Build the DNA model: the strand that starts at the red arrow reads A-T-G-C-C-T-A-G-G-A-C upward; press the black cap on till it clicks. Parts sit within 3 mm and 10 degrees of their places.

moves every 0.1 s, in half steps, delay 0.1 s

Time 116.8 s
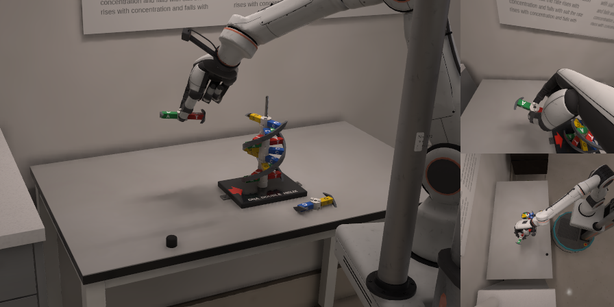C522 R476637646457590499496500600010t522544676i523587678m509564589r486560579l469559572e588540555

R590442511500508500500
R592444512498510499500
R591448513499510497500
R594454515499510497500
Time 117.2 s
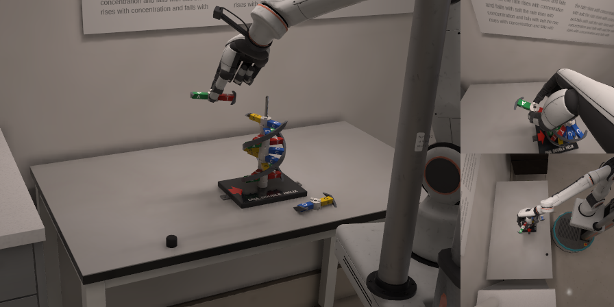C522 R495625649457590502503500600010t522544676i523587678m509564589r486560579l469559572e600537547

R598466517499512497500
R600478522500512500500
R591498522500510500500
R572514520499508497500
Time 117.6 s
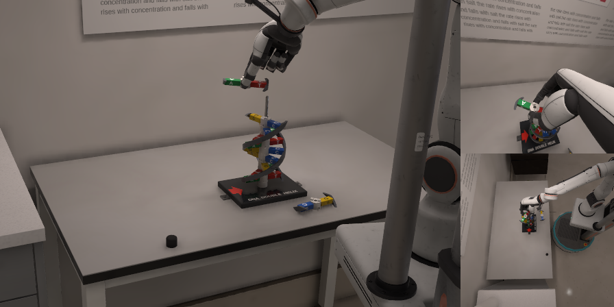C522 R516619654457590505512500599010t522544676i523587678m509564589r486560579l469559572e608536539

R548520516499506497500
R528516511501504498500
R515510505
hold
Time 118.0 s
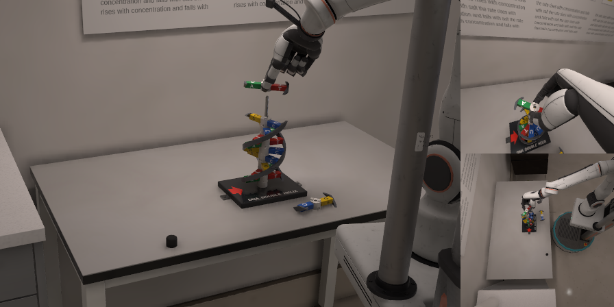C522 R525623657458591506515500599010t522544676i523587678m509564589r486560579l469559572e609536539

R503498499500502500500
hold
hold
R500500500
